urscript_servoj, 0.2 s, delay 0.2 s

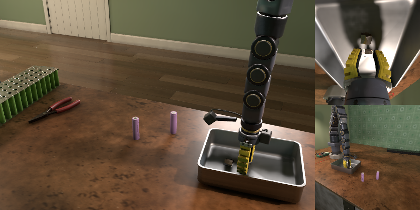R joints 23 17 1 31 -24 1 3, 303 -134 22, 0 -1 -100, -5 -100 1, 29. Camera 237 513 486, 37 -81 -45, -91 -42 0
servoj([0.4065, 0.3012, 0.0172, 0.5428, -0.4248, 0.0224, 0.0445])
rq_move(170)

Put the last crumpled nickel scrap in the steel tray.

servoj([0.4056, 0.2978, 0.0192, 0.5438, -0.4261, 0.0250, 0.0430])
rq_move(145)
